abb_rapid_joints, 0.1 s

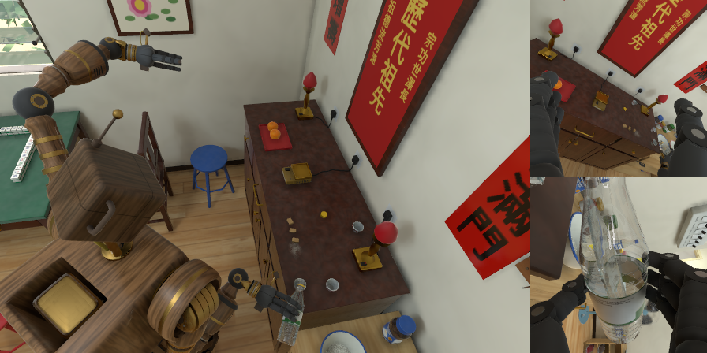R joints -27 -3 135 -83 -85 79, 291 -461 67, 9 -99 -13, -12 -14 98, 56, tips 0 -39 145, 23 34 146, 0 35 146, -23 35 146. L joints -16 144 72 40 60 -141, 663 356 585, 64 -73 -24, -55 -65 52, 126, tips 0 76 145, 23 -74 147, 0 -74 147, -23 -74 147. Torso joints 793. Camera -46 -501 1191, 55 33 -77, 56 -83 5
T_ROB_R: MoveAbsJ [-27.2,-2.5,135.0,-83.1,-85.3,78.9], vmax, fine, tool0;
T_ROB_R: g_MoveTo 56.2;
T_ROB_R: Set_thumb [0.0,-39.0,144.5];
T_ROB_R: Set_index [23.0,34.1,146.3];
T_ROB_R: Set_middle [0.0,34.9,146.3];
T_ROB_R: Set_ring [-23.0,34.7,146.4];
T_ROB_L: MoveAbsJ [-16.2,144.0,72.1,40.2,60.1,-141.2], vmax, fine, tool0;
T_ROB_L: g_MoveTo 126.1;
T_ROB_L: Set_thumb [0.0,75.7,144.9];
T_ROB_L: Set_index [23.0,-74.1,146.5];
T_ROB_L: Set_middle [0.0,-74.1,146.5];
T_ROB_L: Set_ring [-23.0,-74.1,146.5];
Set_torso [793.4];

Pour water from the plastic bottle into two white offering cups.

T_ROB_R: MoveAbsJ [-26.7,-3.2,135.1,-83.0,-84.8,80.6], vmax, fine, tool0;
T_ROB_R: g_MoveTo 41.3;
T_ROB_R: Set_thumb [0.0,-19.5,140.4];
T_ROB_R: Set_index [23.0,23.1,144.4];
T_ROB_R: Set_middle [0.0,23.7,144.4];
T_ROB_R: Set_ring [-23.0,24.1,144.4];
T_ROB_L: MoveAbsJ [-16.2,143.9,72.1,40.2,60.1,-141.2], vmax, fine, tool0;
